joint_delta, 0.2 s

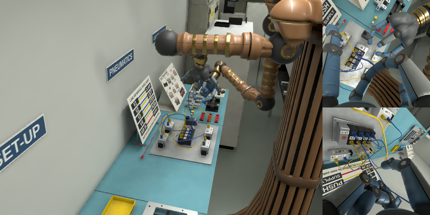R joints 12 -7 32 116 62 -115 -84, 451 -326 267, 34 73 -60, 23 55 80, 0, tips 0 32 136, 30 0 178, 0 -23 87, -29 0 179. L joints 9 90 -109 116 -112 45 13, 445 -256 392, 0 -50 -87, -22 -85 48, 0, tips 0 7 163, 123 0 175, 1 -8 162, -115 0 177. Torso joints 655. Base. Camera 252 1447 1071, 22 -87 -44, -97 -26 2

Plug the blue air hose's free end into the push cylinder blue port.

R411475591532536499524500t500509474i500500500m500502514r500501500 L501497500506497504511500t500481482i506500496m500529471r500500500 B500500500
